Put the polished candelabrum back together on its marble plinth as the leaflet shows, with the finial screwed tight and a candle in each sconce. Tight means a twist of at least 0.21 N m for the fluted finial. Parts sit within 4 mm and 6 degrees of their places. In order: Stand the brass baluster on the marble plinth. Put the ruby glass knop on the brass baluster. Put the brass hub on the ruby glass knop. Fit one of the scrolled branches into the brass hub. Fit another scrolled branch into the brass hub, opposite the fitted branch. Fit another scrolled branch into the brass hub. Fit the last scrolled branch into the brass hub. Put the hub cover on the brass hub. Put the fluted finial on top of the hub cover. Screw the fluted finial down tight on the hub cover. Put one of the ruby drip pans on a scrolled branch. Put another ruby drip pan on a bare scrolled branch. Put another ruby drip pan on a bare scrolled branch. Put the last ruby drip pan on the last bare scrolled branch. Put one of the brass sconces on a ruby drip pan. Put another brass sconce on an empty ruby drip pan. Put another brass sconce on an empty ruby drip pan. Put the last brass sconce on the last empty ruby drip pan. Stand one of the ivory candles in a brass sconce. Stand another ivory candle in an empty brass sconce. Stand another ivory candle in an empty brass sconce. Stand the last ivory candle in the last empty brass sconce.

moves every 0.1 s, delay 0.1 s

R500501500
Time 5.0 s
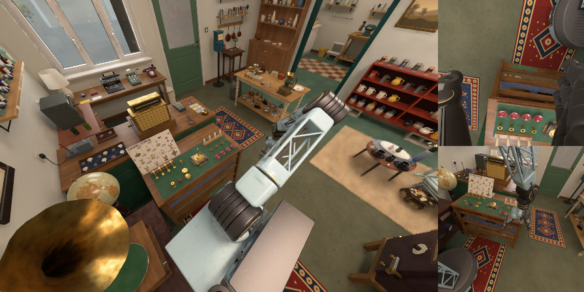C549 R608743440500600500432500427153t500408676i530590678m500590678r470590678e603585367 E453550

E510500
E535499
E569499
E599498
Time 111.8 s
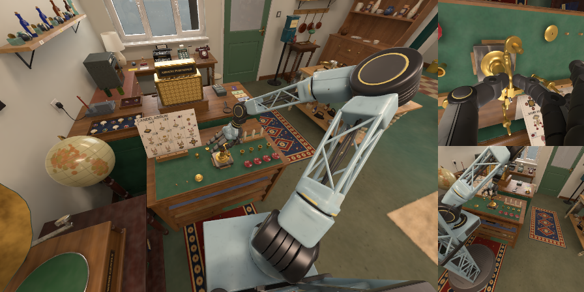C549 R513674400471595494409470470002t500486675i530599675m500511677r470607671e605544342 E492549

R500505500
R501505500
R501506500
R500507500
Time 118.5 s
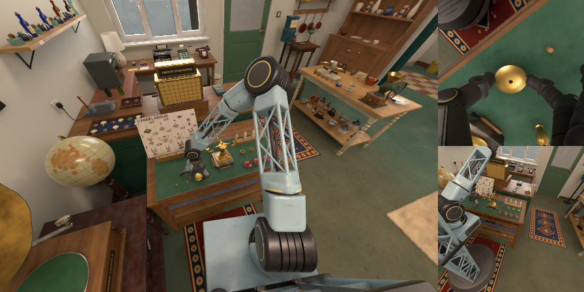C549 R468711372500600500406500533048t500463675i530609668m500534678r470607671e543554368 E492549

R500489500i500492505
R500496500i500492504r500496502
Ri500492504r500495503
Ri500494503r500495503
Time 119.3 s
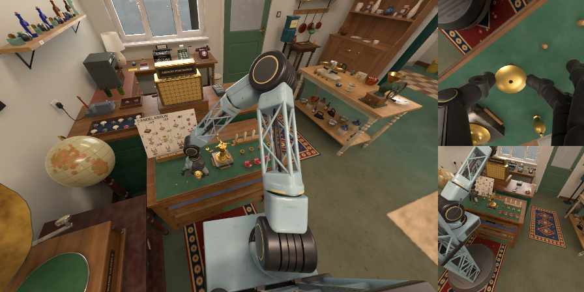C549 R469706372500600500406500533048t500463675i530595676m500534678r470601674e545551366 E492549

R513474512500501500500e527486488
R517466517500502500500e532480482
R520459519500502500500e534478478
R521456520500502500500e535477475
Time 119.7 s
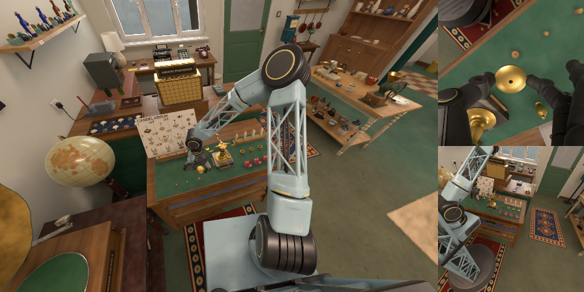C549 R474694377500600500406500535048t500463675i530595676m500534678r470600674e557544360 E492549

R523455519500503500500e533478473
R524455518500503500500
R525455518500503499500
R528460520499503499500
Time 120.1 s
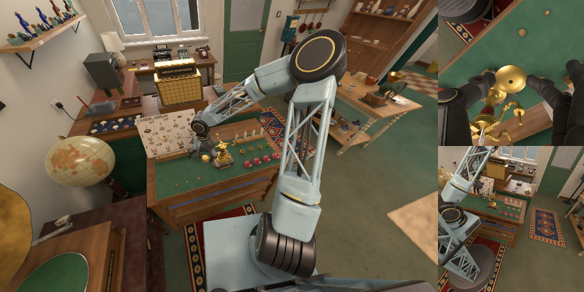C549 R484674385499600501408499538048t500463675i530595676m500534678r470600674e570534348 E492549

R531469527499504499500e527492481
R534479535500504500500e526500490
R534490541e522506499
R532498541500502499500e518510505
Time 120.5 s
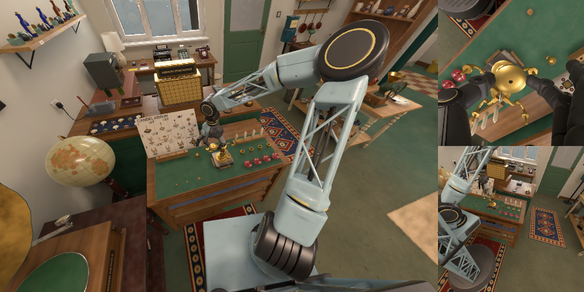C549 R498661398500600501410499543048t500463675i530595676m500534678r470600674e581534344 E492549

R529505538500502499500
R524509531
R514511520
R506511510501501499500
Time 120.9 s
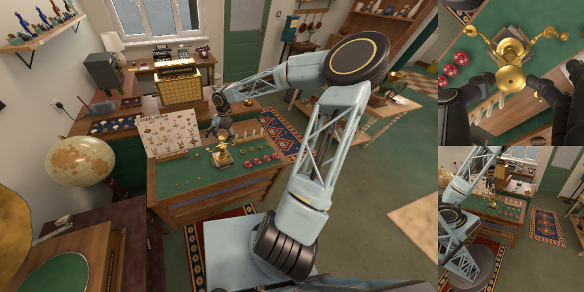C549 R509663413500600500410500544048t500463675i530595676m500534678r470600674e586539348 E492549

R501507503
hold
hold
hold
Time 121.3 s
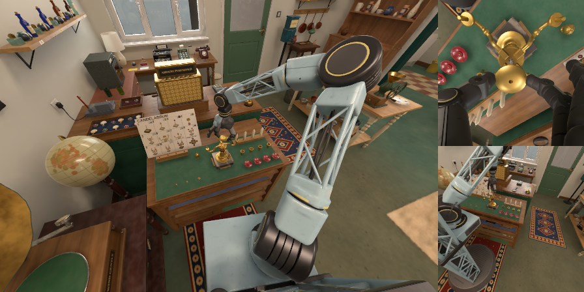C549 R510666414501600501411500545048t500463675i530595676m500534678r470600674e586540349 E492549

R500501499
R500502498
R499504497
R498505496
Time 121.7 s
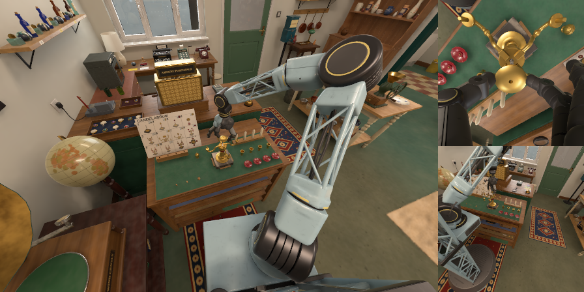C549 R510666413501600501411500545048t500463675i530595676m500534678r470600674e585540349 E492549

R498505496
R498504496
R498505496
R498505496
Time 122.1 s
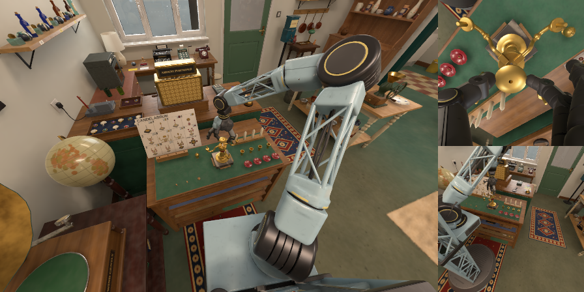C549 R509668412501600501411500545048t500463675i530595676m500534678r470600674e585540349 E492549

R498505497
R498504497
R499505498
R500506499
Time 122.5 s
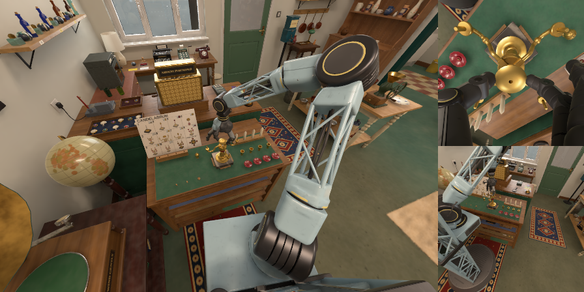C549 R508670411501600501411500545048t500463675i530595676m500534678r470600674e584540349 E492549

R500506499
R500506499e503503502
R500506500e504503502
R501507500e502502501
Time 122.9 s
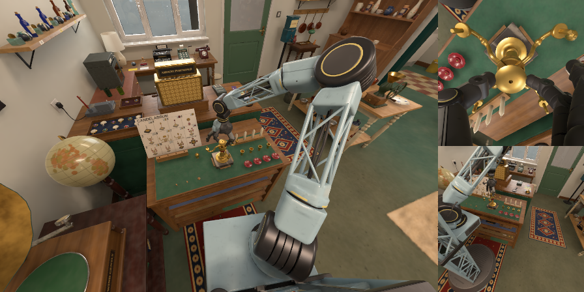C549 R508673411501600501411500545048t500463675i530595676m500534678r470600674e585542351 E492549

R500507499
R500506499
R500506500
R500507500
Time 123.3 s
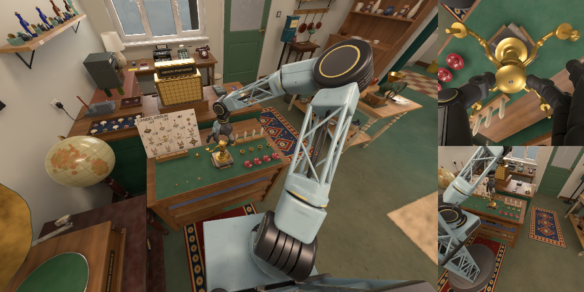C549 R508675411501600501411500545048t500463675i530595676m500534678r470600674e584543352 E492549

R500506500
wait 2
Rt500507499m500490498
R500501500t500501500m500498500
Rt500499500m500501500
R500501500
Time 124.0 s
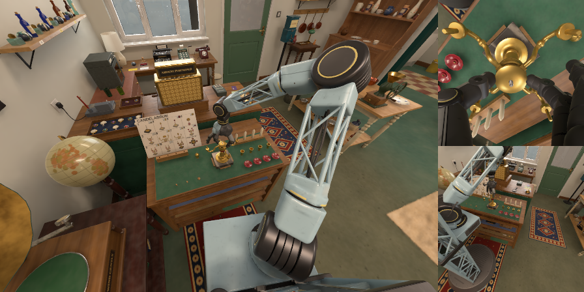C549 R508676411501600501411500545052t500461676i530595676m500536678r470600674e584543353 E492549

Rt500499500
Rt500499500m500501500
Rt500496500m500504500
Rt500491500i500513493m500509500r500511493
Rt500492500i500517491m500507500r500514491
Rt500495500i500519488r500514491
R500499500i500516489r500513490
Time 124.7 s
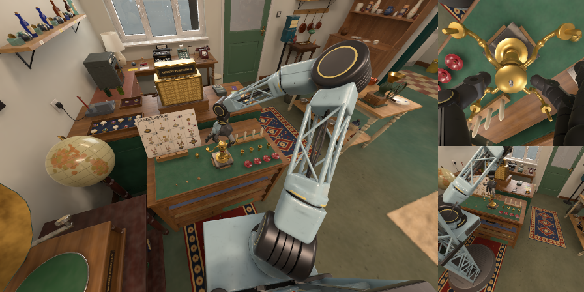C549 R508676411501600501411500545067t500454676i530611668m500544678r470613666e584543353 E492549

R500492500i500513490r500510492
R498484500500498500500r500505496
R490480501500488500500i500504496r500505496
R481482502500478500500i500502498r500504496
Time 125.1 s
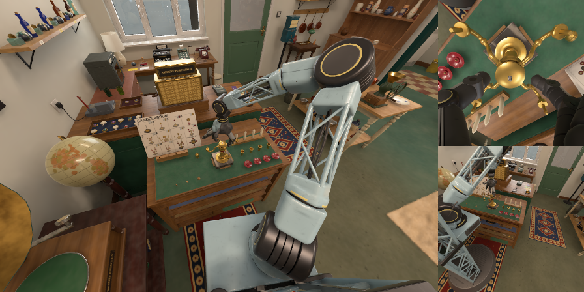C549 R506670411501600501408500539067t500454676i530623658m500544678r470622659e584541351 E492549

R473491504500470500500e501514514
R469501504499465500500t500502500i500501499m500498500
R468511505499463500500t500505500m500495500r500503497
R468516505500464500500t500509500m500492500
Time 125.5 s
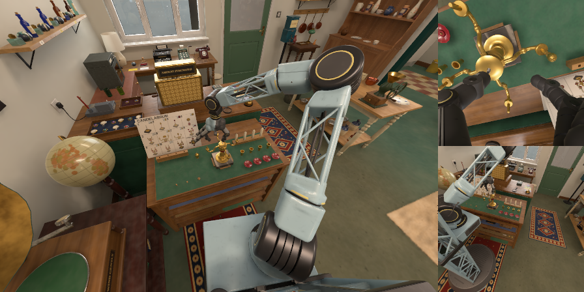C549 R494669412500600501400500490064t500455676i530624657m500542678r470621660e583550359 E492549

R467520504500464500500t500511500m500490500e490530528
R468524504500464500500t500503500i500499501m500496500r500503497e488533528
R468528504500464501500i500501500r500504496e485534527
R468529504500463500500t500502500m500498500r500504496e483534525
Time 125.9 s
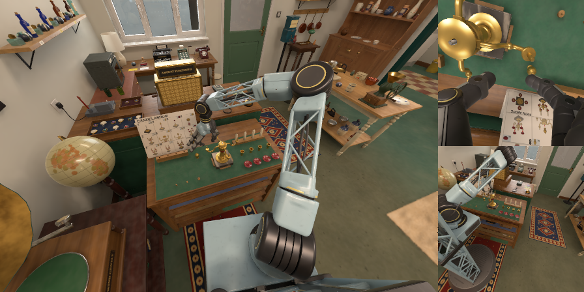C549 R480678414500600500420500440050t500462676i530624657m500535678r470620661e577564371 E492549

R468531504501463500500i500500501m500496499r500504496e480536525
R468535504501464500500t500508499i500494505m500489498r500501499
R470537504500467501500t500502500i500499501m500499500r500505496
R474536503500471501500t500503500m500497500
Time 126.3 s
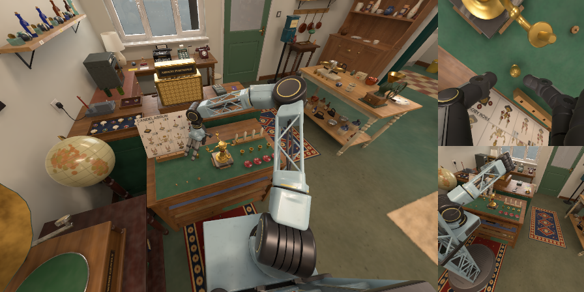C549 R467692416500600499461499408039t500466675i530620661m500528677r470619662e568580382 E492549

R483531502501481500500t500499500m500504501r500505496e486523511
R491522501501490500500i500503497r500504496
R497512500r500502498
hold
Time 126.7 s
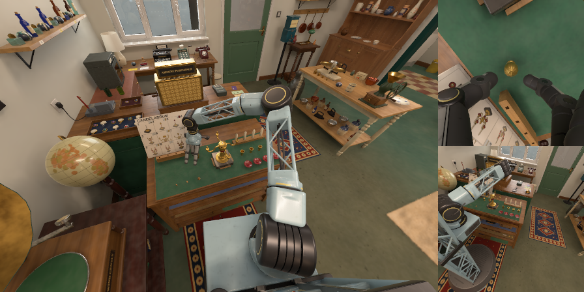C549 R462702416501600499480499402043t500466676i530623659m500532678r470624657e563588386 E492549

R500501500i500503497
hold
R500502500i500504496
R500506499
R500512499
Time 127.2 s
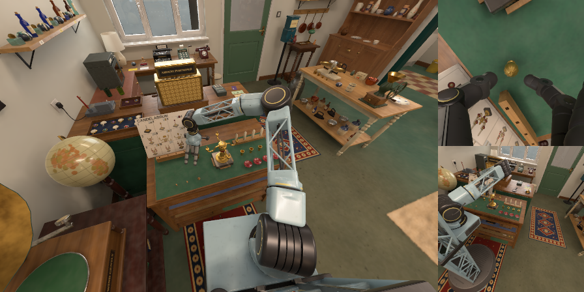C549 R462702417500600500480500402043t500465676i530622660m500532678r470625657e563589386 E492549

R500518499i500503497
R500522499t500501500m500499500e499509503
R500519499i500503497e500510503
R500515500t500504500i500502498m500494499r500497502
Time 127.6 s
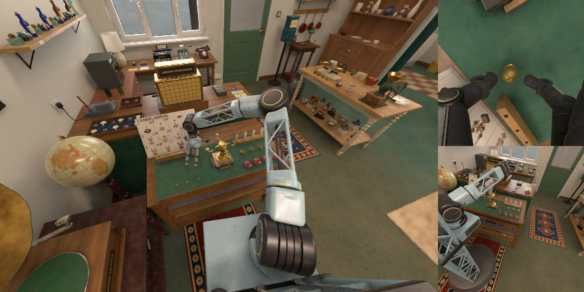C549 R462710416500600499480499402043t500466676i530621660m500532678r470625657e562593387 E492549

R500509500t500502500i500504497m500498500r500500499
Rt500503499i500503497m500496499r500500501
Rt500500501i500504496m500501501r500502498
Rt500501501i500502498m500500501
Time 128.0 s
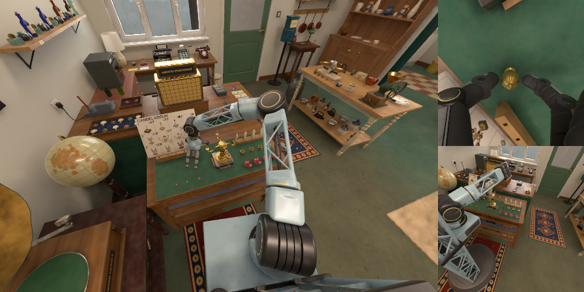C549 R462713416500600499480500402036t500468675i530623659m500528677r470624657e561594388 E492549

Rt500504501m500497501
Rt500505500m500495500r500501500
Rt500506500m500495500
Rt500503500m500499500
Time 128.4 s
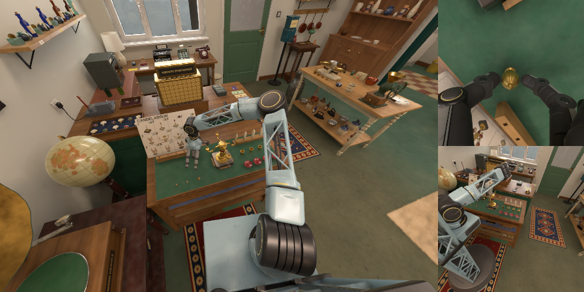C549 R462713416500600500480500402030t500472676i530625657m500525678r470626656e561594388 E492549

Rt500503499i500498501m500496499r500498502
Rt500506498i500493506m500490497r500495504
Ri500493506r500491508
R500500500t500506498i500492506m500491497
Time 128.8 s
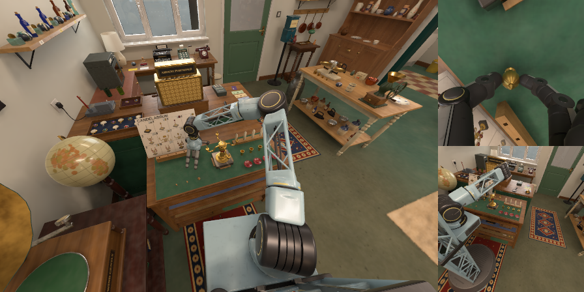C549 R462713416500600500480500402026t500474676i530621660m500523678r470622660e561594388 E492549

R500495500t500508498i500492506m500490497r500492506
R500490500i500492506m500489497r500492506
R500483500i500492505r500492506
R500478500i500492505m500488496r500492505
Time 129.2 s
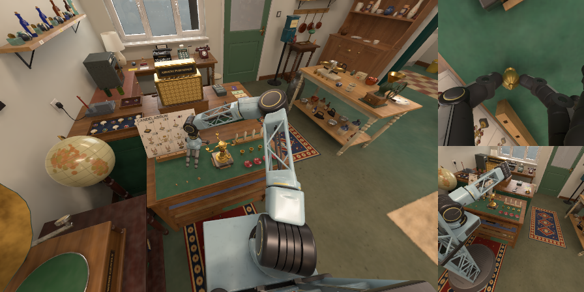C549 R462710416500600500480500402025t500475676i530611667m500523678r470612667e562591387 E492549

R500480500t500509497i500492505m500487495r500496503e505489496
R500486500t500510497i500492505m500485495
R500494500i500492504r500498501
Rr500500499
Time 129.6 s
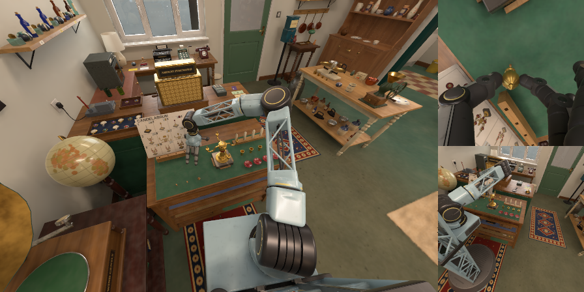C549 R462702416500600500480500402025t500475676i530601674m500523678r470607671e563588386 E492549

Ri500496502
Ri500497501
R501500500
R503495499
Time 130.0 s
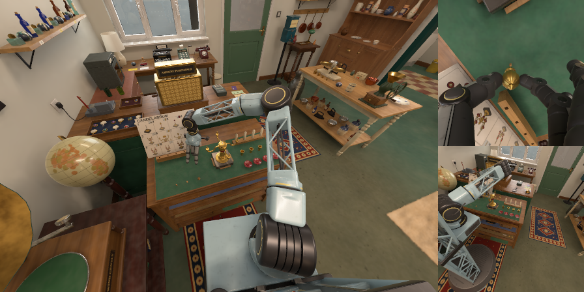C549 R462702416500600500480500402025t500475676i530595676m500523678r470602674e563588386 E492549

R506487499
R512476499
R517467498e520478488
R521460498e524474485
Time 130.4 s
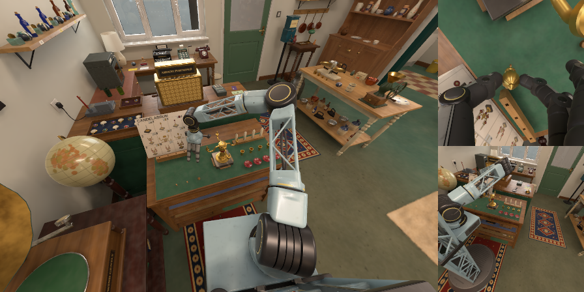C549 R466693416500600500480500402025t500475676i530595676m500523678r470602674e568582382 E492549

R524457497e525471482
R526455497e525471480
R528455497499500499500e525472479
R530457498e525473478
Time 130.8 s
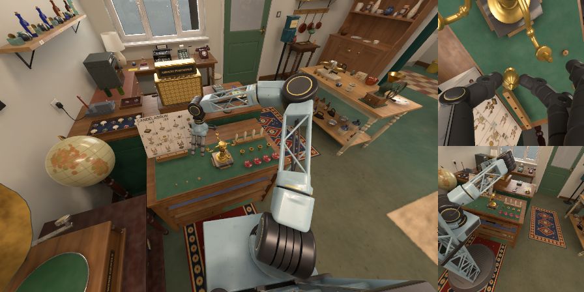C549 R477674414500600500480500402025t500475676i530595676m500523678r470602674e579570374 E492549

R533460497499501498500e526475477
R539466496e530478475
R543472495e532481474
R542486495e532488477
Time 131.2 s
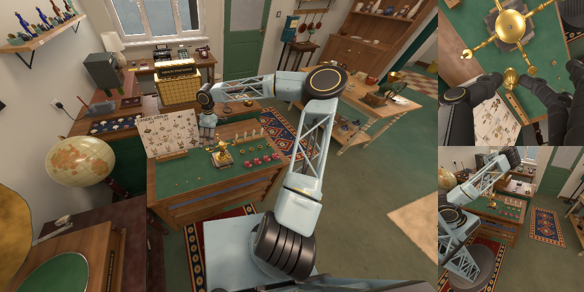C549 R493659413502600500479500402025t500475676i530595676m500523678r470602674e592561364 E492549

R538500494e528495482
R525510496
R512512498
R503509500
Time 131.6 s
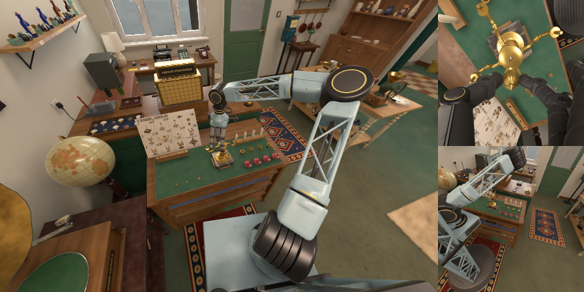C549 R504660411502600499479500402025t500475676i530595676m500523678r470602674e601561359 E492549

hold
hold
hold
hold
R502501499
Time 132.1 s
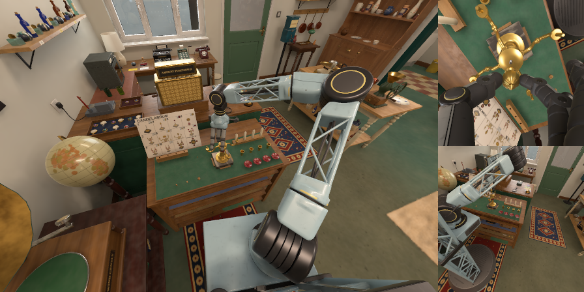C549 R505661411502600499479499402025t500475676i530595676m500523678r470602674e601561360 E492549

R504502499
R505503499
R506503499
R506502498
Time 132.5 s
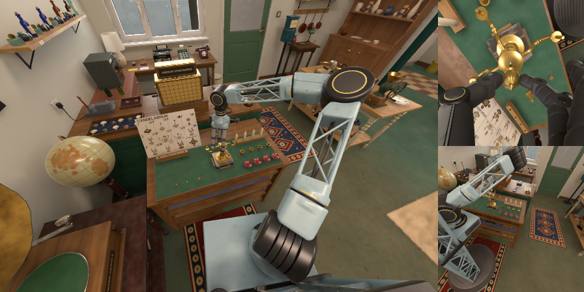C549 R506662411502600499479499402025t500475676i530595676m500523678r470602674e602561359 E492549

R505502498
R504503499
R503505499
R502506499
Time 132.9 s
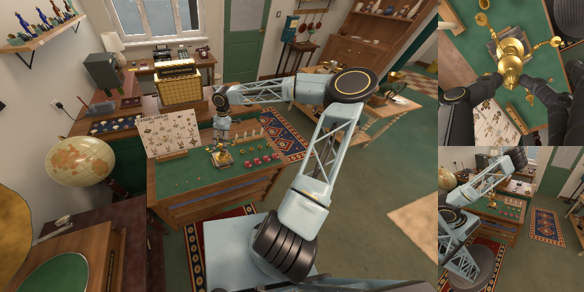C549 R508663410502600499479500402025t500475676i530595676m500523678r470602674e604561358 E492549

R500506499
R499506500
R500506500
hold
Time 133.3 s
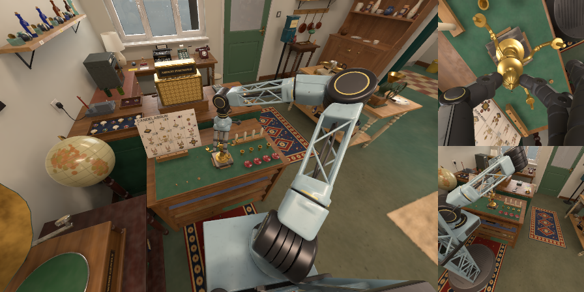C549 R508666410502600499479500402025t500474676i530595676m500522678r470602674e604562359 E492549

R500500500
hold
hold
R500501499
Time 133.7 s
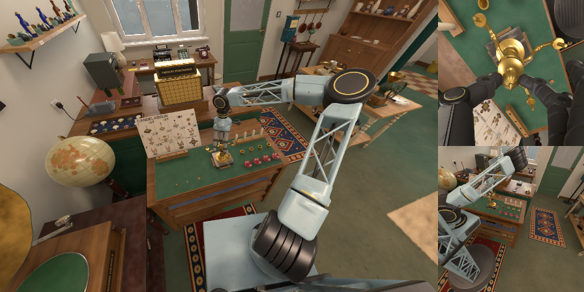C549 R508666410502600499479499402025t500474676i530595676m500522678r470602674e604562359 E492549

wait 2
R500501499501518500500
R500501499501536500500t500511496m500484494e490480491
R500501499501544500500m500483494
R500501500501545500500t500512496e485476489
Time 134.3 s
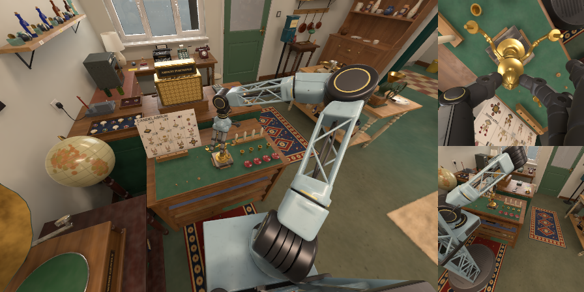C549 R508666410502600499448500415024t500474676i530595676m500522678r470602674e600556356 E492549

R500500500501546499500t500513495m500482493
R500500500501546499500t500514495m500481492e482477489
R501501500501546499500
R501500500501546500500m500480492
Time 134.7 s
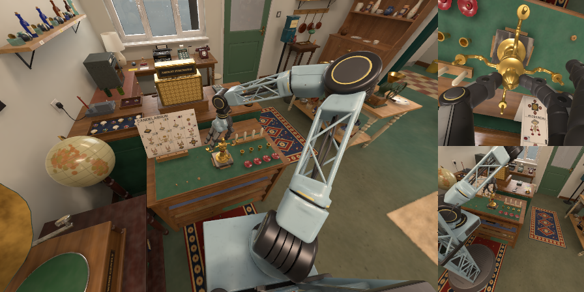C549 R508666410502600500406502467024t500475676i530595676m500522677r470602674e592546352 E492549

R501500500501547500500t500515495m500477491e479478487
R501500500501547499500t500517494m500474490
R501500500501548499500e477480488
R501500500501548499500t500516494
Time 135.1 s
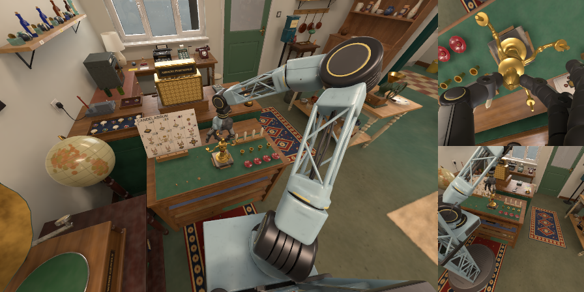C549 R508666410502600499406502535024t500476676i530595676m500522677r470602674e583538348 E492549

R501500500501547499500m500475490
R501501500501547499500e478484489
R502501499501548499500t500515495m500476491
R502500499501549499500
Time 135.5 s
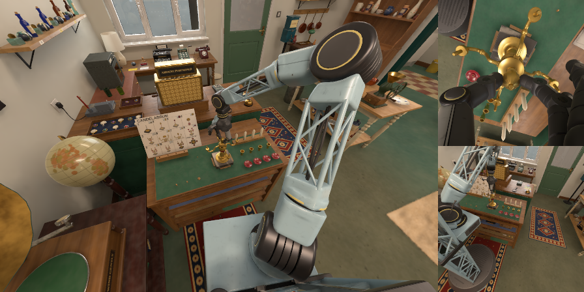C549 R508666410502600499452502588024t500476676i530595676m500523677r470602674e573531343 E492549

R502501499501550499500e477487489
R502501499501550499500
R502501499500550499500t500513495m500478492
R502501499500549499500e481491491
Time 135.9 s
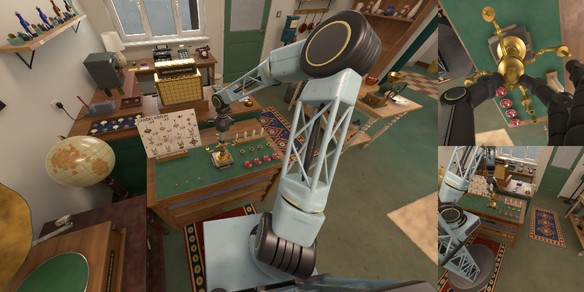C549 R508666411502600499524500597024t500476676i530595676m500523678r470602674e563526340 E492549

R502501498501548499500t500512495m500479492
R502501498501547499500
R502501498500547499500
R502501498500548500500t500514495m500476491e485493492
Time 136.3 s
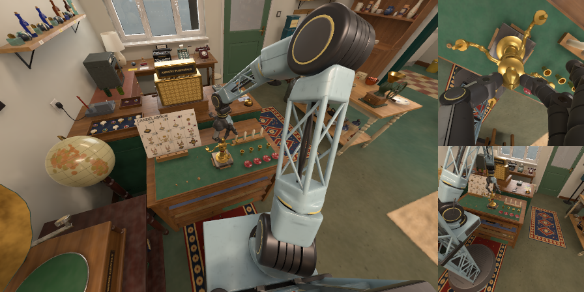C549 R508666411502600499582499558024t500476675i530595676m500523678r470602674e555523337 E492549

R502501497501548500500
R501501497501547499500t500516494m500475490
R500501497500547499500t500516494m500476490e484495492
R500501497500548499500m500477491
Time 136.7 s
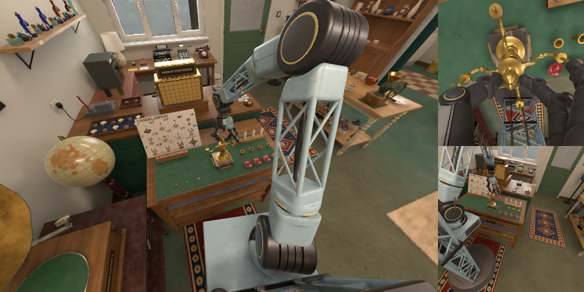C549 R508666411501600499600499490024t500475676i530595676m500522678r470602674e548522334 E492549

R500501497500548499500t500515495
R500501497500545499500t500512496m500481493r500506497
R500501498500529499500t500505499m500493498r500502499
R499501498500511500500t500499500m500501500r500499500
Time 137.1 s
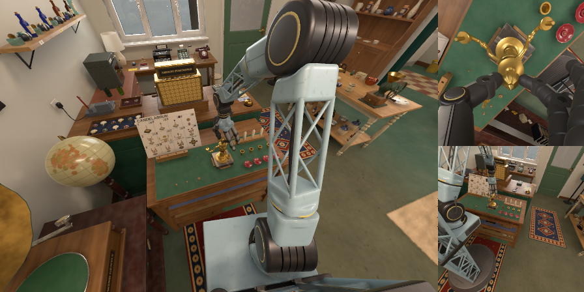C549 R509666411501600499572498430024t500475676i530595676m500522678r470604673e541521332 E492549

R499502498
Rr500498501
Rt500500499m500501500r500497502
Rt500498500i500506497m500503500r500501500
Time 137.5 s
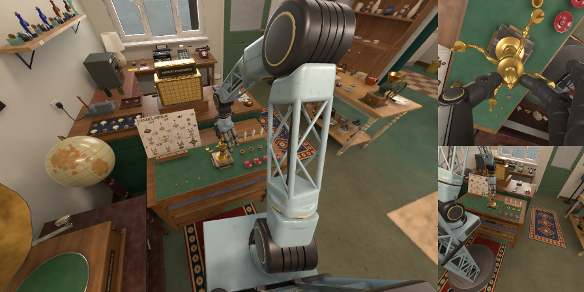C549 R508666411501600499569498427028t500473676i530595676m500524678r470602674e541521332 E492549

Rt500497500m500504500r500502499
Rt500497500m500503500r500505497
Rm500501500
R500501500500498500500t500499500i500512494r500512492
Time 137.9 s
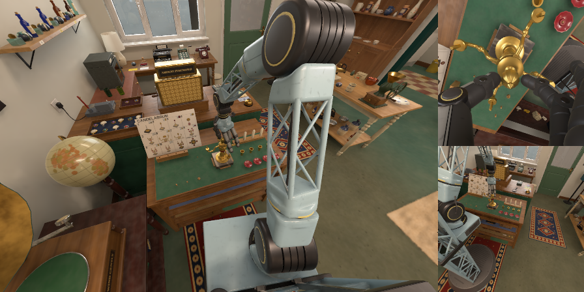C549 R508666410501600499569498428034t500470676i530600673m500527678r470603673e541521332 E492549

R500501500500482500500i500518489r500510493e509500500
R500501500500464500500i500518488m500501500r500514489
R502501500499455500500i500512490r500508494
R500501500499453501500i500508494r500510492e518502504
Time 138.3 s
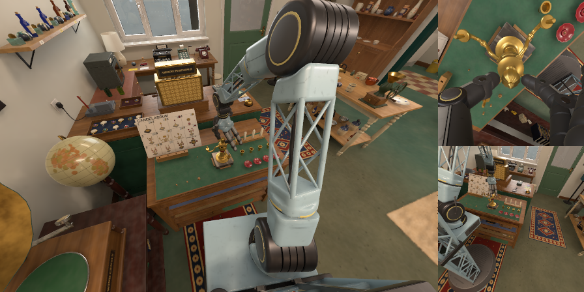C549 R508666410502600499590498456035t500469676i530618662m500528678r470616664e545521333 E492549

R500501500499452501500r500507494
R501501500499452501500i500503498
R500501500499453500500e519503505
R500501500499453500500r500502498
